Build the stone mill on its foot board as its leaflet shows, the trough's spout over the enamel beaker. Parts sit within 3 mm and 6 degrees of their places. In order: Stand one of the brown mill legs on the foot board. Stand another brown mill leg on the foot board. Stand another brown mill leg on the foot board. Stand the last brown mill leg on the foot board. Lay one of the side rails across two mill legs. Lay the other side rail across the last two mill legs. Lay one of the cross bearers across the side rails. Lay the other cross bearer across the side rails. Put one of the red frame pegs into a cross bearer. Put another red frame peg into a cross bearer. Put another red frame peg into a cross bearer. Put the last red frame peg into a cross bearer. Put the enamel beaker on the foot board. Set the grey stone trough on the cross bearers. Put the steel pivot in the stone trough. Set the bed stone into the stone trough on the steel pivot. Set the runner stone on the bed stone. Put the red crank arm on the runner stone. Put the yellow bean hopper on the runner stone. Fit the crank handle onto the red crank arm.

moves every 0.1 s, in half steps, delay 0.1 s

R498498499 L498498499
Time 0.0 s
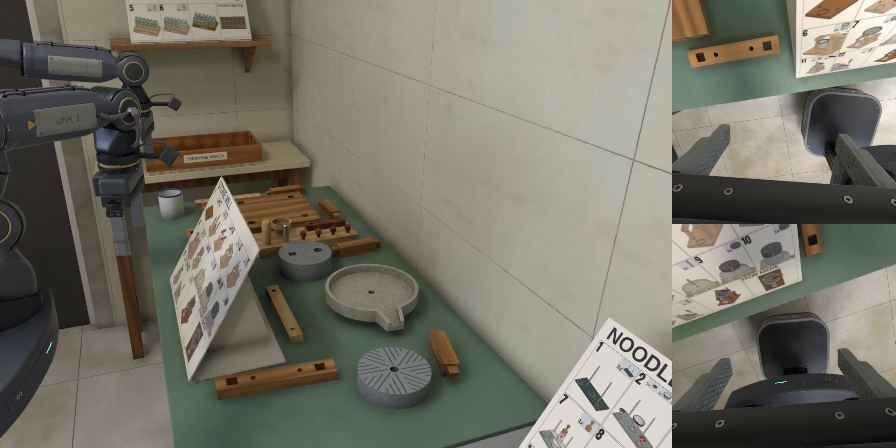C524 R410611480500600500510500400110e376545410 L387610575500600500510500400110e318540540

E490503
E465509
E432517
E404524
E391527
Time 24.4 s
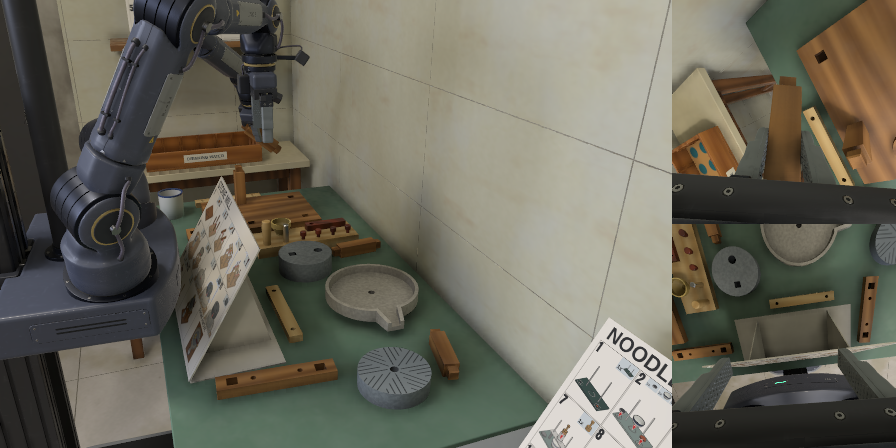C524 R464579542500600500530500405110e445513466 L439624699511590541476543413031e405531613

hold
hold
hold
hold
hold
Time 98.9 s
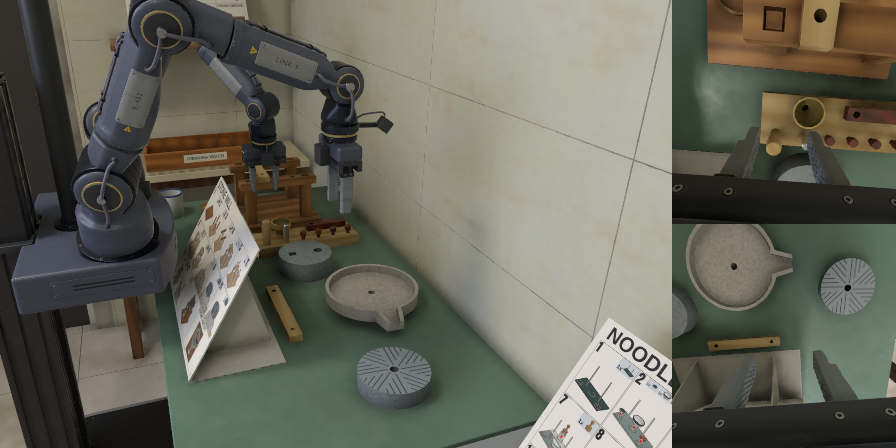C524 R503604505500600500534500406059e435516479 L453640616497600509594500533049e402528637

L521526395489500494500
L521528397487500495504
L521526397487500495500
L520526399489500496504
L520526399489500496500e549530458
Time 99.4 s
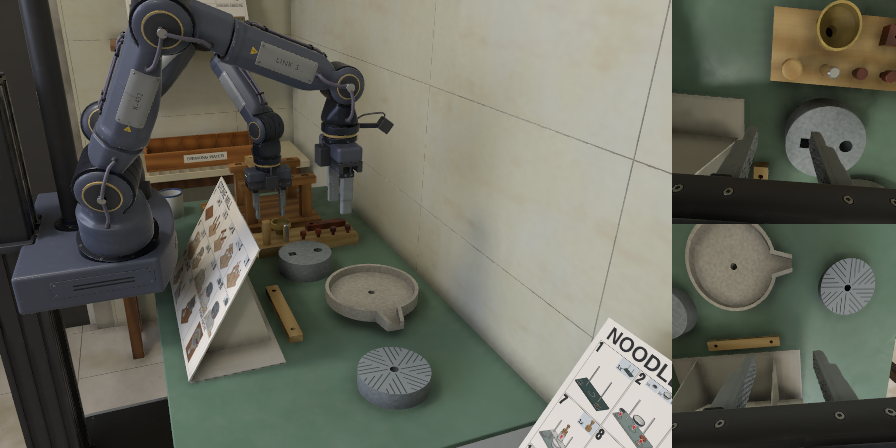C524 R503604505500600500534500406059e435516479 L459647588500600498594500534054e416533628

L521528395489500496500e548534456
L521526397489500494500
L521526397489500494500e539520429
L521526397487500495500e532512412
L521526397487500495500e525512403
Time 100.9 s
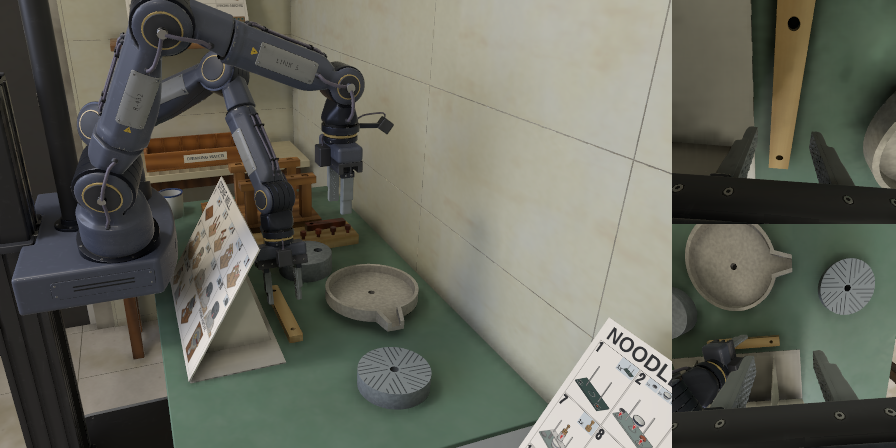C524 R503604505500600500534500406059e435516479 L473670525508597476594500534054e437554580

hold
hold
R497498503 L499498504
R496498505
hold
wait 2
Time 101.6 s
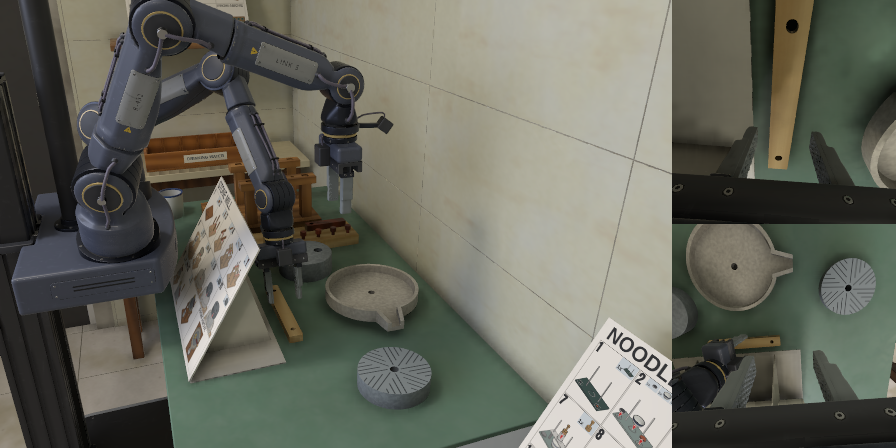C524 R503604505500600500534500406059e435516479 L473670525508597476594500534054e437554581

L497518497
L496540492
L500550489
L502544488499500497460
L500528494498500499460
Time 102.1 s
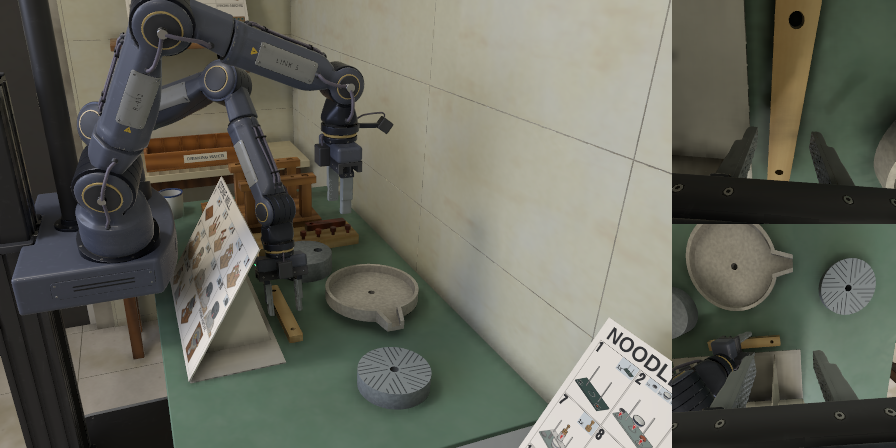C524 R503604505500600500534500406059e435516479 L474678523508597476594500534054e439559578

L499510497500500500460
hold
L497500501
L497500501498500499460
L497500501498500499470
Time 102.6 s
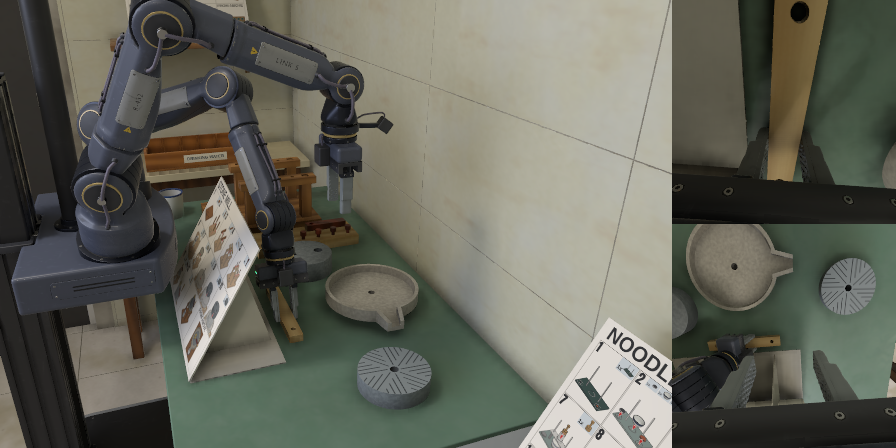C524 R503604505500600500534500406059e435516479 L474681522509597476594500534029e439563576

hold
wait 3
L497466501500500500500
L498430506
L499402515
L495398526
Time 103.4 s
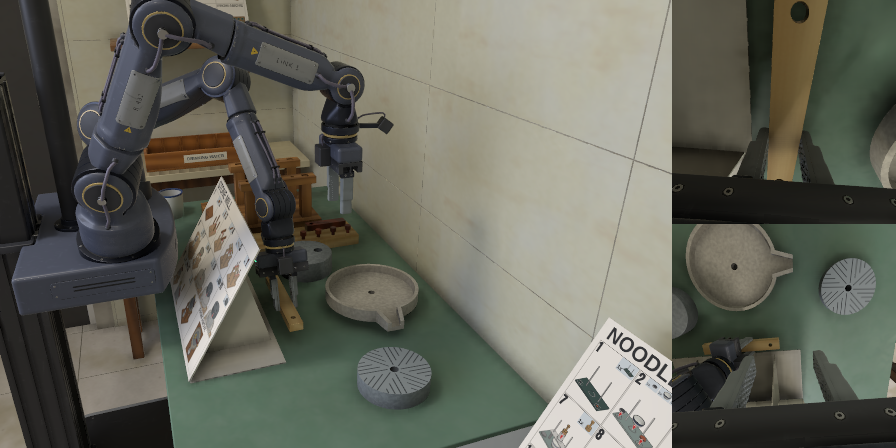C524 R503604505500600500534500406059e435516479 L474671523509597475594500534029e438557578

L496392535
L495396537e469434555
Re505502493 L494396538e466440558
L495400543
L494410557
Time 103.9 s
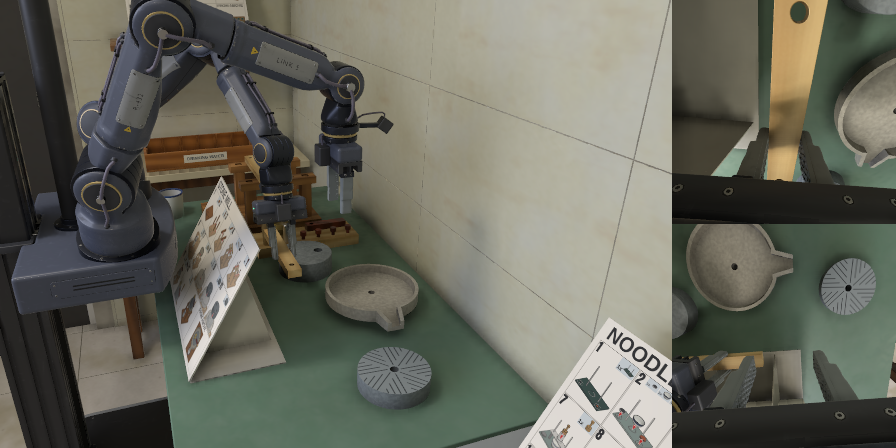C524 R503604505500600500534500406059e435516479 L473644532509596475594500534029e429538591

L492422574
L492442591
L491460601
L489478605e466488575
L491486607e466494575
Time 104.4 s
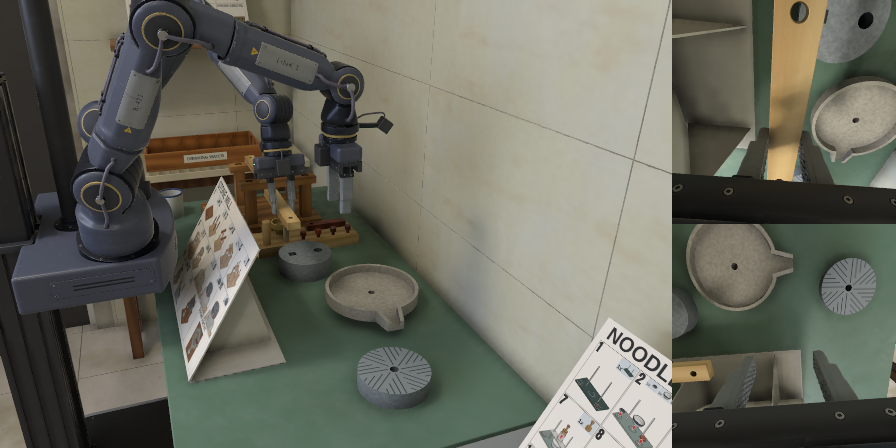C524 R503604505500600500534500406059e435517478 L471627555509596475594500534029e417527608

L491494612
L491498607
L490500609
L490500609
L489500611
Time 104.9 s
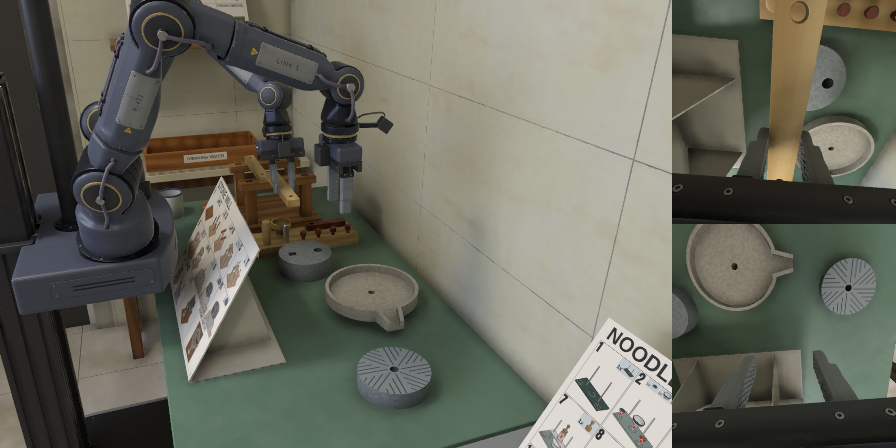C524 R503604505500600500534500406059e435517478 L470627584509596475594500534029e408525626

L489500611e467508554
L491498607e469512550
L492498610
L492498610
L491500605
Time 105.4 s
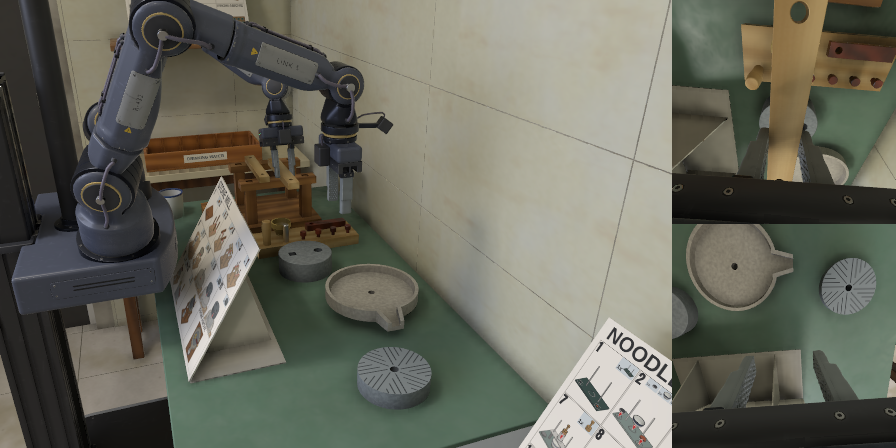C524 R503604505500600500534500406059e435517478 L468627613509596475594500533029e398527639

L491500607
L491500607
L491500607
L491500607e487526536
L491500607
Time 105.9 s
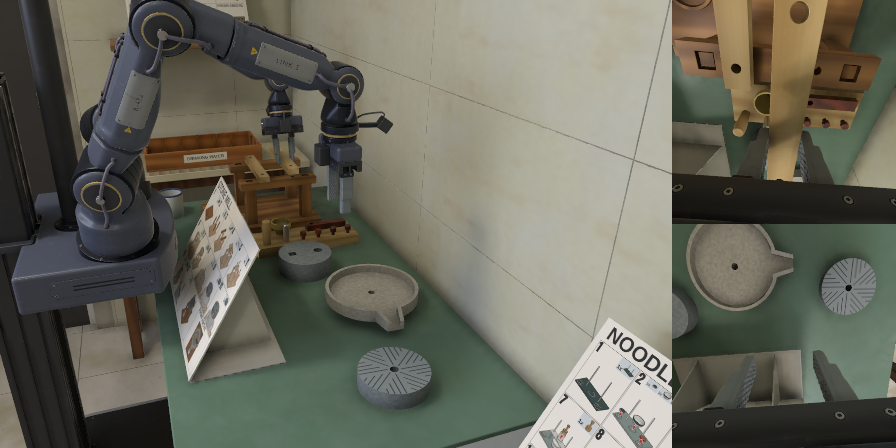C524 R503604505500600500534500406059e435517478 L466627642509596475594500533029e393531648

L490502609
L491512601
L493526583
L495544549
L496554522
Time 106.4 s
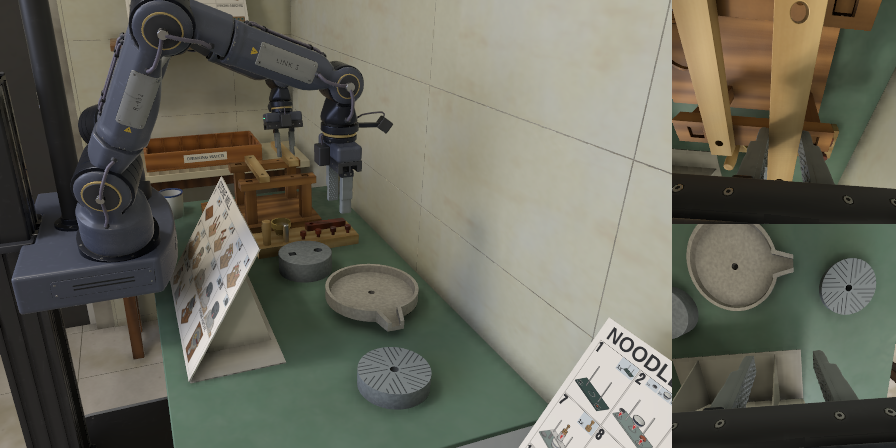C524 R503604505500600500534500406059e435517478 L464631668509596475594500533029e393539656

L499534502
L499510497
hold
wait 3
L499498497
L499498496
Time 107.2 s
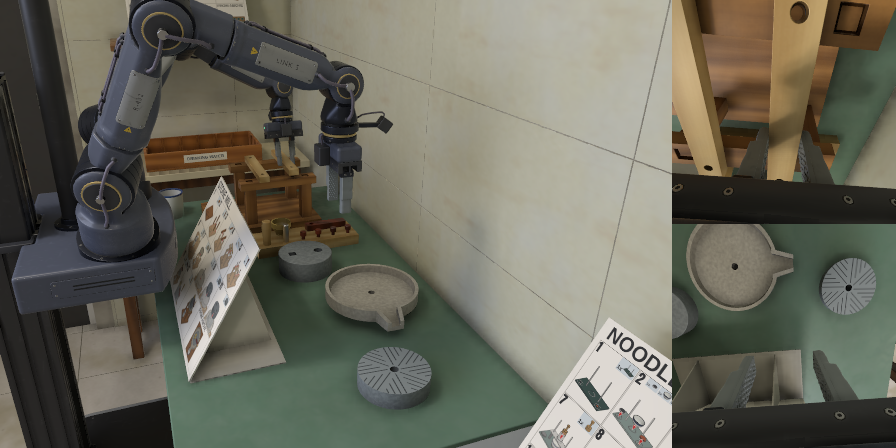C524 R503604505500600500534500406059e435517478 L464638669509596475594500534029e394544658

hold
hold
hold
L498504499
L500510500
L498514499
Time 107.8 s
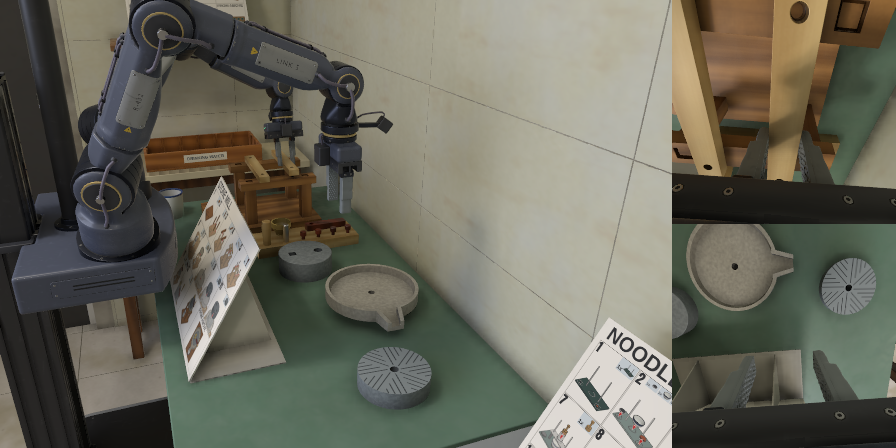C524 R503604505500600500534500406059e435517478 L464638669509596475594500534029e395544658

L498510499
L498508499
L498504499
L498502499
hold
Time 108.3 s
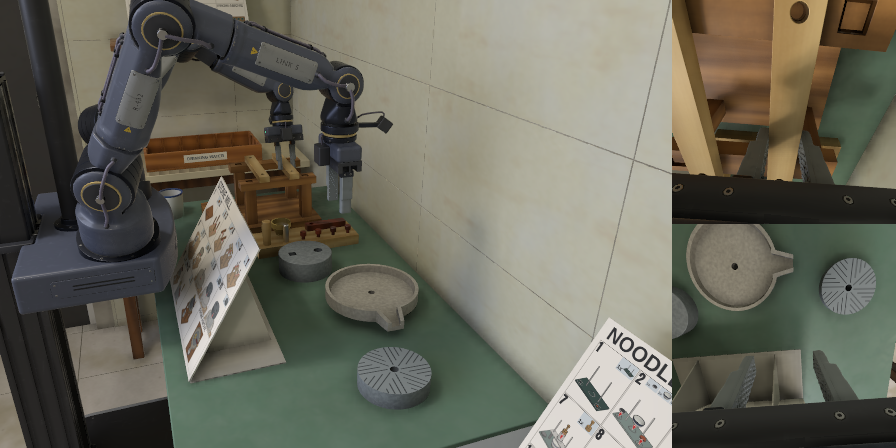C524 R503604505500600500534500406059e435517478 L464641669509596475594500534029e395545659

hold
L498498499
hold
hold
hold
L498498499500500500517
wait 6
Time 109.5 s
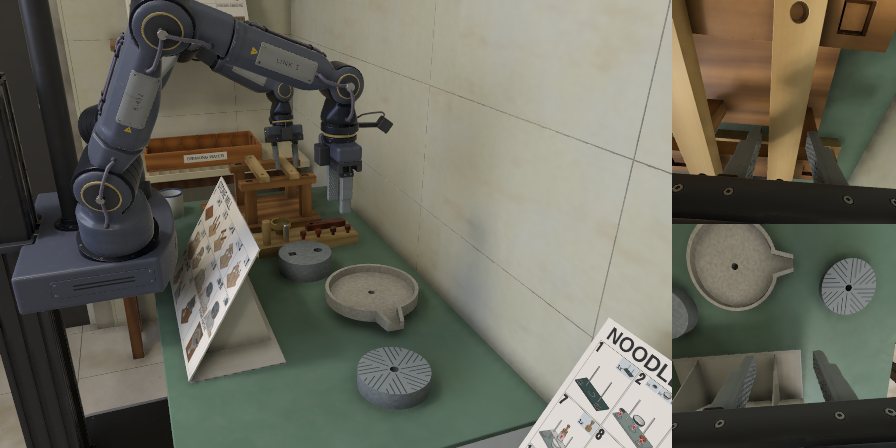C524 R503604505500600500534500406059e435517478 L464641669509596475594500534046e395545659

hold
L495468507
L497442509
L519442488504504499500
L547462460506508502497
L567484439508508503500
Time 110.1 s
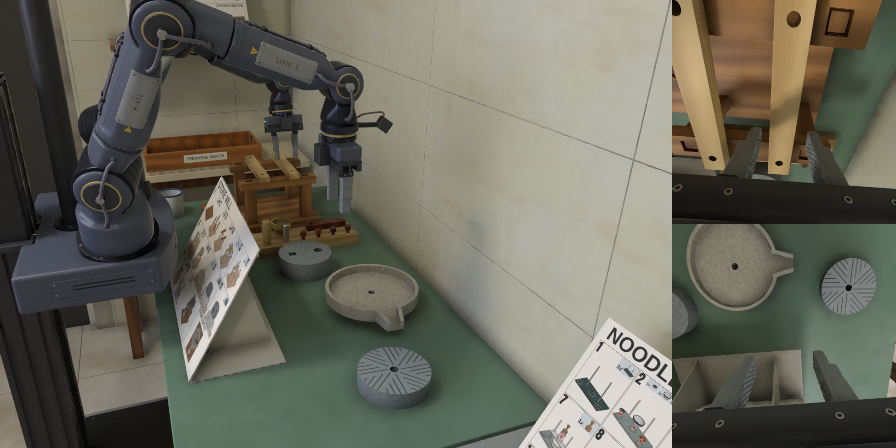C524 R503604505500600500534500406059e435517478 L466632670509597476595500533046e395541657

L570504430510508502500
L572514426510510502500
L571514428510510502496
L571514428510510502500e566530460
L571514428511510500500e565532458
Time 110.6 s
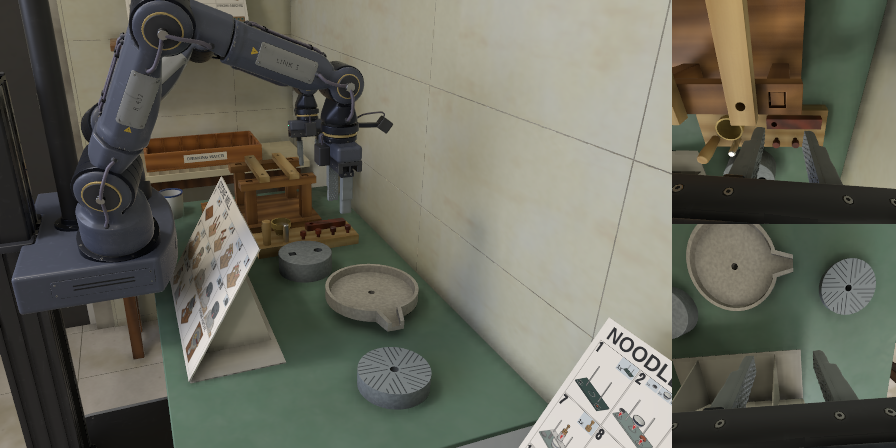C524 R503604505500600500534500406059e435517478 L485632652504599484597500524039e411544647

L574518427510510502500e570540449
L570522432510510502500
L564538436510510502500
L554554445510510502500
L540574459510508502500
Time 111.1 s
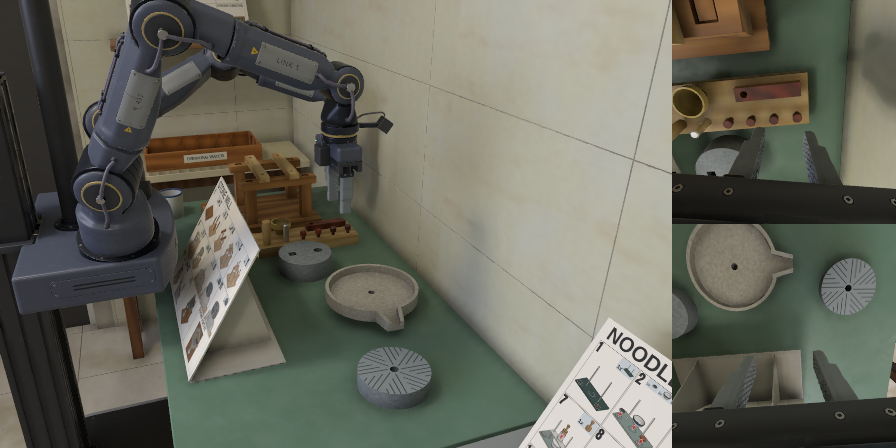C524 R503604505500600500534500406059e435516478 L504639633501600493599500515039e429555633

L526582475509508499500
L511578487507506498500
L504562495504504499500
L501534498
hold
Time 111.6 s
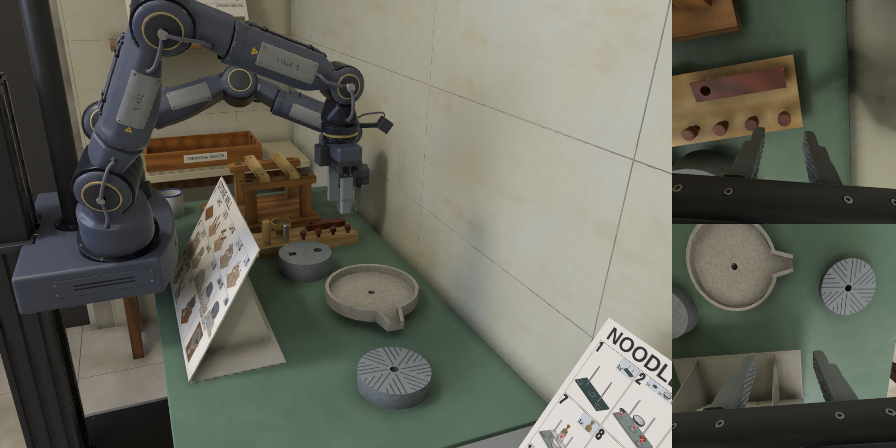C524 R503604505500600500534500406059e435516478 L511659626500600500600500509039e438570625

hold
L496498501
hold
hold
L497498501
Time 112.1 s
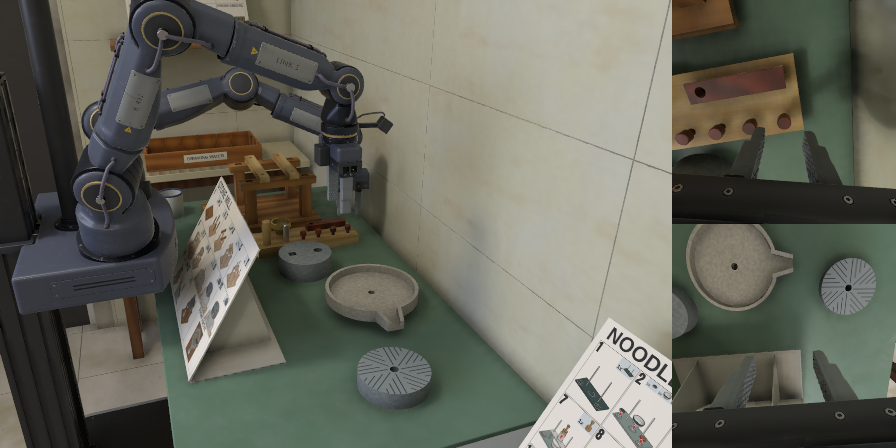C524 R503604505500600500534500406059e435516478 L511660626500600500600500509039e438571624

hold
L497498503
hold
hold
hold
L497520501
